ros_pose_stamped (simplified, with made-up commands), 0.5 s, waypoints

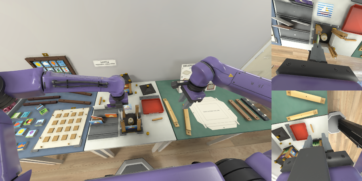R 370 -290 302, 0 0 -100, -100 -1 0, 34. L 430 46 212, 1 0 -100, -1 -100 0, 2. Base. Camera 129 -9 700, 67 -8 -74, -11 -99 0
right_pose: {position: {x: 0.3696, y: -0.2899, z: 0.3019}, orientation: {x: 0.711, y: -0.703, z: 0.001, w: 0.000}}
right_gripper: {position: 0.0339}
left_pose: {position: {x: 0.4305, y: 0.0463, z: 0.2120}, orientation: {x: -1.000, y: 0.004, z: -0.003, w: 0.000}}
left_gripper: {position: 0.0016}
base: {forward: 0.0000, left: 0.0000, turn_left: 0.000}

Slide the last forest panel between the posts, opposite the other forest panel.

right_pose: {position: {x: 0.3697, y: -0.2900, z: 0.3018}, orientation: {x: 0.711, y: -0.703, z: 0.001, w: 0.000}}
left_pose: {position: {x: 0.4307, y: 0.0457, z: 0.1317}, orientation: {x: -1.000, y: 0.004, z: -0.003, w: 0.000}}
left_gripper: {position: 0.0000}
